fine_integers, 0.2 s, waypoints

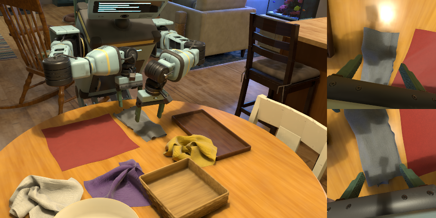R 374 -63 72, 18 0 -98, 0 -100 0, 85. L 528 -56 75, -15 -6 -99, -1 -100 6, 90. Base. Camera 1531 -611 717, -75 47 -47, 51 86 5
37422,-6284,7248,31284,16,2829,8455,52841,-5550,7469,30722,-197,-2308,9040,0,0,0

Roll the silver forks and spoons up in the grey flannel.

37679,-4554,7901,31303,-81,2841,8455,52748,-4134,8167,31235,-86,-2689,9040,-3,18,0
